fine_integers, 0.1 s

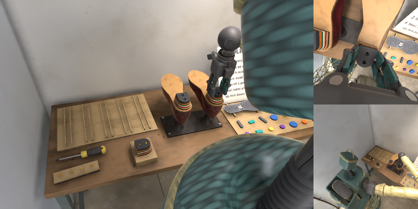R 582 -360 223, -1 -1 -100, -14 -99 1, 47. Base. Camera 2 204 822, 66 -32 -67, -41 -91 3
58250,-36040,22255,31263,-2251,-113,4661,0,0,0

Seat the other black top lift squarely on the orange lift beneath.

58297,-36075,22071,31266,-2251,-115,4315,22,9,2
